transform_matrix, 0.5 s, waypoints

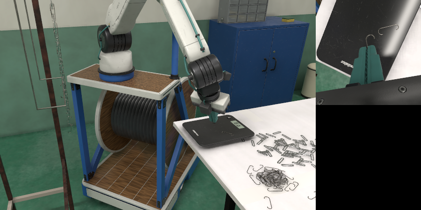R 489 527 90, -48 6 -88, 16 99 -2, 1. Camera 1320 714 535, -81 -39 -43, -43 90 0
matrix: -0.863 0.163 -0.477 0.489 0.154 0.986 0.057 0.527 0.480 -0.024 -0.877 0.090; gripper: 0.001

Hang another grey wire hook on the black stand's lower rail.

matrix: -0.951 -0.196 -0.238 0.525 -0.081 0.903 -0.422 0.486 0.297 -0.383 -0.875 0.183; gripper: 0.005
